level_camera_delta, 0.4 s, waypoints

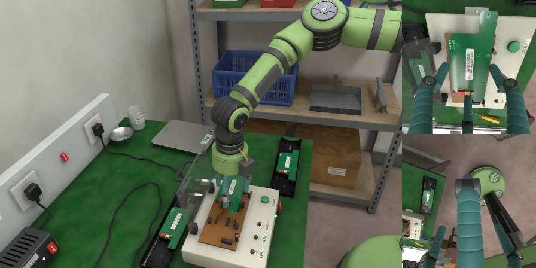R 473 315 920, 0 100 0, 82 0 57, 102. L 26 567 549, -3 100 1, 98 2 19, 70. Camera 674, -5 57 82, 100 8 0

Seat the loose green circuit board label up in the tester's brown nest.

R500500500500500500500 L481521458500500501489
